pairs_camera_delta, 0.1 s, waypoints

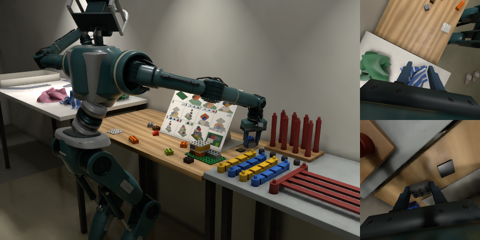R 331 109 1654, -5 90 42, -95 9 -30, 49. L -506 -324 2084, 30 95 9, -54 24 -81, 40. Base. Camera 584, -1 -96 -28

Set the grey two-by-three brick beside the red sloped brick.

R: position x=+0 y=+0 z=+0 rotation rx=+0.3 ry=-0.6 rz=-0.3 grip=-10 | L: position x=+0 y=+0 z=-1 | base forward=+1 left=+0 turn_left=+0.0
